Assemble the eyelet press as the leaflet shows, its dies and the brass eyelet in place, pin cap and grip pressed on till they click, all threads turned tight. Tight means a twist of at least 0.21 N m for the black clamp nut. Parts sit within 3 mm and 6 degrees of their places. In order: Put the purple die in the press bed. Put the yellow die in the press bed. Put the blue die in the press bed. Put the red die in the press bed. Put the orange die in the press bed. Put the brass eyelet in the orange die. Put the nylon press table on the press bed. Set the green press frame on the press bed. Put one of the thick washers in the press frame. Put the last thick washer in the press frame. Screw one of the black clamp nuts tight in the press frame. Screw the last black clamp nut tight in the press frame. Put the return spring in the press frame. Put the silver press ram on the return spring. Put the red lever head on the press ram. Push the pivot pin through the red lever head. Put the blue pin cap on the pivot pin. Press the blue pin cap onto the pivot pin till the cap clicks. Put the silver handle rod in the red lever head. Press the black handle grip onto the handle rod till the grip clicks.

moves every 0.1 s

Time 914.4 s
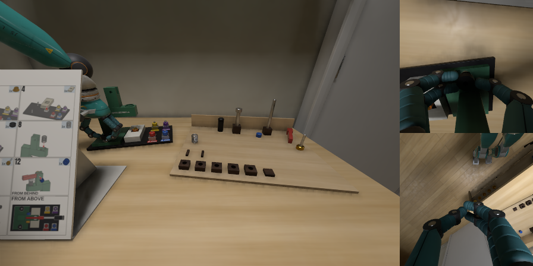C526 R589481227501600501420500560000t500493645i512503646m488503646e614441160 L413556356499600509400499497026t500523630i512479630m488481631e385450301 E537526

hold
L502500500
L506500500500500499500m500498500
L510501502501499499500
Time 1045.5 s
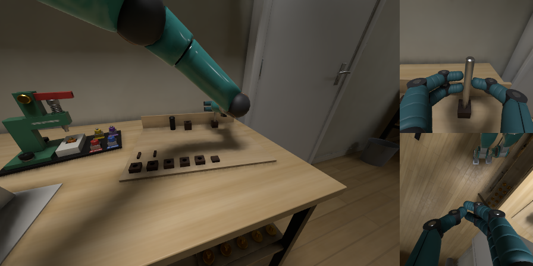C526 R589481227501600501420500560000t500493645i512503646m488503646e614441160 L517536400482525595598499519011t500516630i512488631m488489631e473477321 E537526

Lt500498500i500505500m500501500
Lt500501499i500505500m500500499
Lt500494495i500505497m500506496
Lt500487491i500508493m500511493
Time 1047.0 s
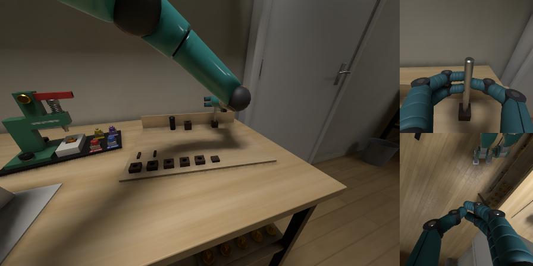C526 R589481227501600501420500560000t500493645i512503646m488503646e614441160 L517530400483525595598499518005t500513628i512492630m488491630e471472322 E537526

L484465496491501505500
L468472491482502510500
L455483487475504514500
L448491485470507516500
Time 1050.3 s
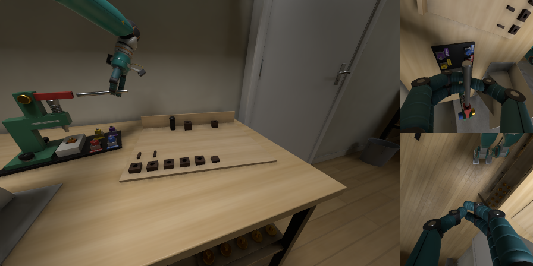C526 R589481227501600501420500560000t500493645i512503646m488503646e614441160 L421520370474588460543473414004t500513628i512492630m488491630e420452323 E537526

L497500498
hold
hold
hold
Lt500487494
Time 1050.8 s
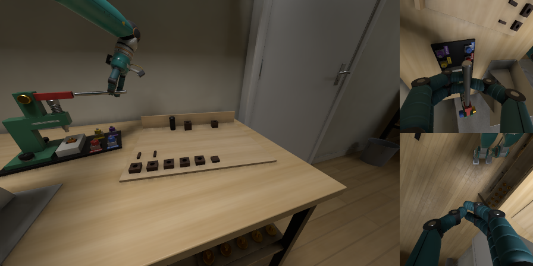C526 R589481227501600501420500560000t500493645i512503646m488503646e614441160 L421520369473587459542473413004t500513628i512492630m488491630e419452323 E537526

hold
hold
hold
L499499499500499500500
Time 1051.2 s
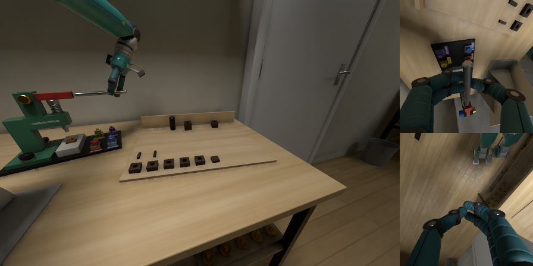C526 R589481227501600501420500560000t500493645i512503646m488503646e614441160 L421520369473587459542473413004t500513629i512492630m488491630e419452323 E537526

L498499498
L496499498
L495500498e497495497
L495500497
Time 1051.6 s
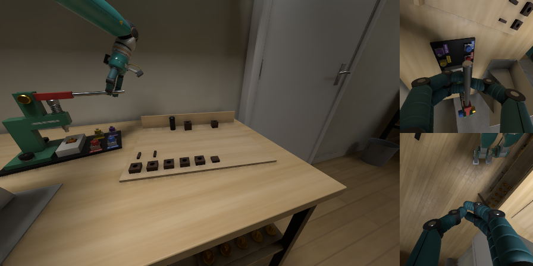C526 R589481227501600501420500560000t500493645i512503646m488503646e614441160 L419520369473587459543473414004t500513629i512492630m488491630e418451322 E537526

L496499497
L495499497
L495500497
L495500497
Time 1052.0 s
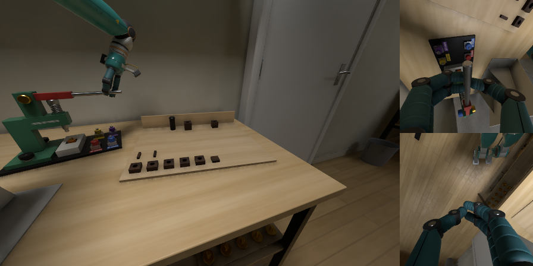C526 R589481227501600501420500560000t500493645i512503646m488503646e614441160 L417520367473587459543473414004t500513629i512492630m488491630e416450321 E537526

L495499497
L495499497
L495500497m500516488
L495500498
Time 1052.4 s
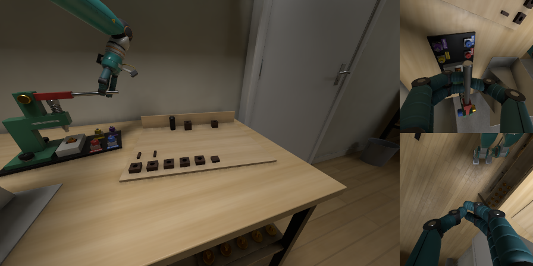C526 R589481227501600501420500560000t500493645i512503646m488503646e614441160 L415520366473587459543473414004t500513629i512493630m488491630e413450320 E537526

L495499498
L495499497
L495499497
L495500497
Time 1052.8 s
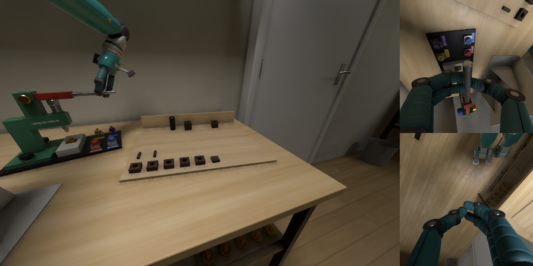C526 R589481227501600501420500560000t500493645i512503646m488503646e614441160 L413520365473587459543473414004t500513629i512493629m488491630e411449319 E537526

L495500497
L495500497
hold
L500500500
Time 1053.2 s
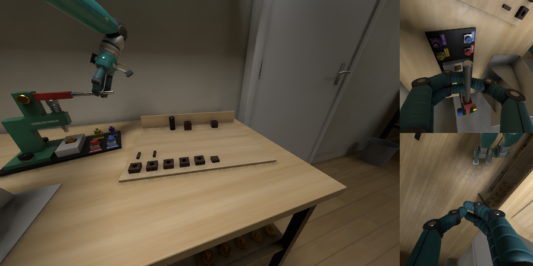C526 R589481227501600501420500560000t500493645i512503646m488503646e613441160 L412520364473587460542473414004t500513629i512493629m488491630e410449318 E537526

hold
hold
hold
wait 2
Lt500492497i500507496m500510494
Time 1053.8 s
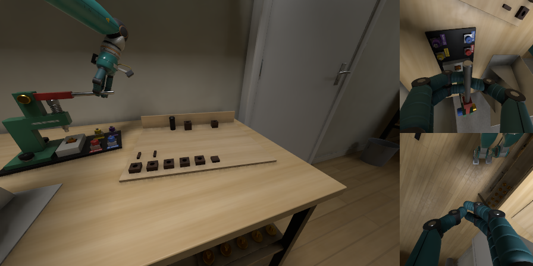C526 R589481227501600501420500560000t500493645i512503646m488503646e614441160 L412520364473587459543473414004t500513629i512493629m488491630e411449318 E537526

Lt500499499i500502499m500502499
Lt500501500i500499500m500499500
Lt500502500i500498500m500497500
Lt500503500i500497500m500497500
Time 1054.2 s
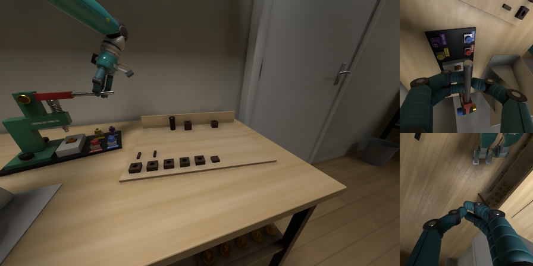C526 R589481227501600501420500560000t500493645i512503646m488503646e614441160 L412520364473587459543473414008t500515630i512491630m488490630e411449318 E537526

hold
Lt500502499i500498499m500498500
hold
Lt500499500
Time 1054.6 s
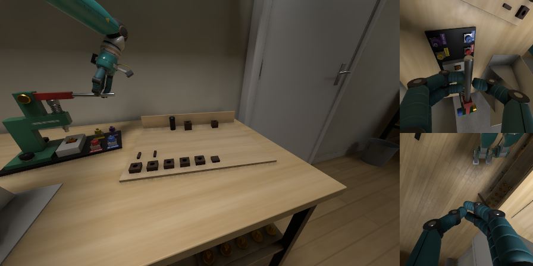C526 R589481227501600501420500560000t500493645i512503646m488503646e614441160 L412520364473587459543473414013t500518629i512488629m488487630e410449318 E537526

Lt500498500
L500499501t500504500i500492501m500493500
L500498501t500508501i500488501m500489500
L502496502
L503491504t500505500
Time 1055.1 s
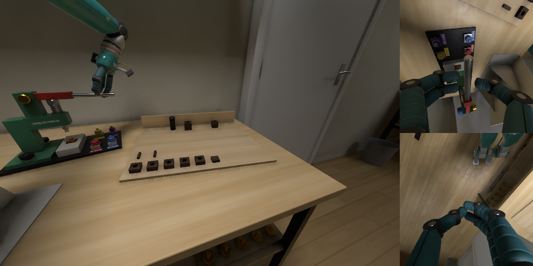C526 R589481227501600501420500560000t500493645i512503646m488503646e614441160 L412519365473587459543473414028t500523630i512479630m488479630e411449319 E537526

L507485508502499501500t500503500i500496500m500496500
L513478513505497503500t500505500i500495501m500495501
L520481515509493507500i500496500
L526496511516487513500t500503500m500497500
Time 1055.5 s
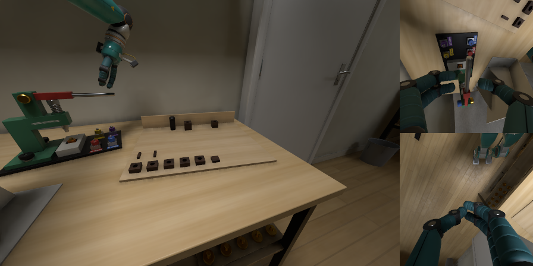C526 R589481227501600501420500560000t500493645i512503646m488503646e614441160 L417511370471589464549482415038t500528630i512474631m488473631e415447320 E537526

L529511507523482516500
L529516506526481515500i500499500
L529517505527481513500
L529517505528481511500
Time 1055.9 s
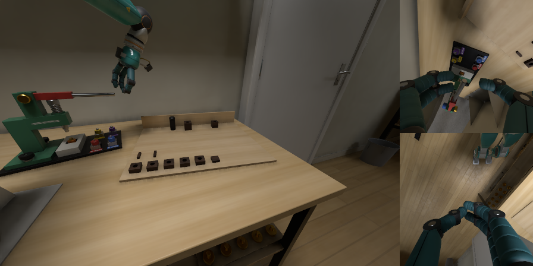C526 R589481227501600501420500560000t500493645i512503646m488503646e614441160 L430517373457590487570523432040t500529630i512472630m488472630e417444320 E537526

L529517505529480509500e515496504
L529517506530481507500
L529517506531482506500
L528518505532482504500
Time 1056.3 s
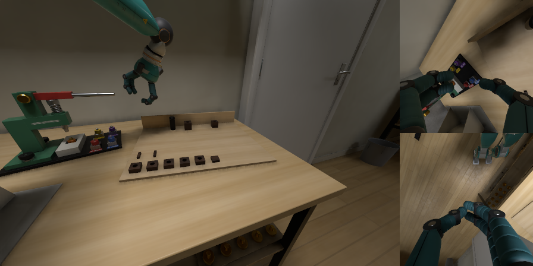C526 R589481227501600501420500560000t500493645i512503646m488503646e614441160 L442524376447584512579554471040t500529630i512472630m488472630e425443322 E537526

L528518505532483501500
L528518506532484499500
L529518506533485498500
L529518506533486496500
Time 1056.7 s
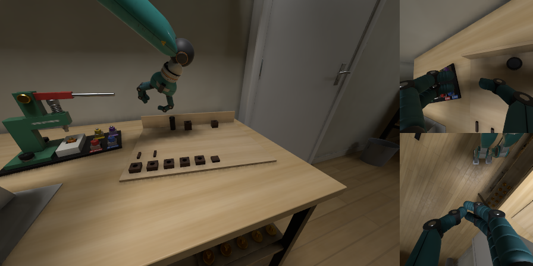C526 R589481227501600501420500560000t500493645i512503646m488503646e614441160 L454532380441572536580557518040t500529630i512472630m488472630e437448325 E537526

L528518506533487494500
L528518506534488493500
L527518506533490492500
L525517505531492491500
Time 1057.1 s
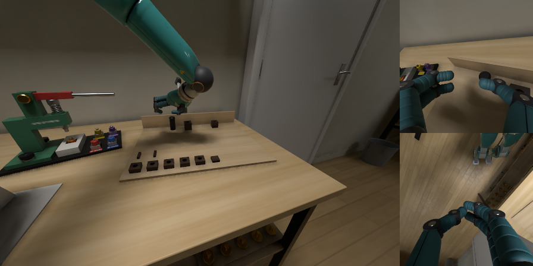C526 R589481227501600501420500560000t500493645i512503646m488503646e614441160 L466539383439554557578531555040t500529630i512472630m488472630e451458327 E537526

L521517505527494491500e529525497
L515519506521496492500
L509519507514498494500
L503515505507499497500
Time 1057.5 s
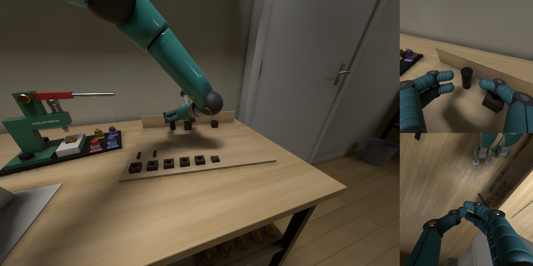C526 R589481227501600501420500560000t500493645i512503646m488503646e614441160 L473547386440541568576502565040t500529630i512472630m488472630e461469325 E537526

L499509503503500499500
L499504501
L499501501
hold
hold
